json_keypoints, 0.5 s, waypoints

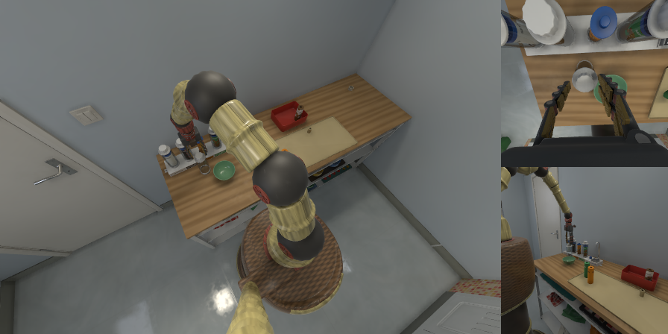R 650 151 200, 0 0 -100, 0 -100 0, 61. Base. Camera 38 163 1054, 41 -23 -88, -48 -88 0
{"arm": {"points": [649.6, 151.5, 320.3, 649.8, 191.8, 200.2, 649.7, 110.5, 200.5]}, "base": [0.0, 0.0, 0.000]}

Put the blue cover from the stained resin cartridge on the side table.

{"arm": {"points": [710.8, 123.6, 366.1, 710.6, 166.2, 246.1, 710.4, 80.5, 246.2]}}
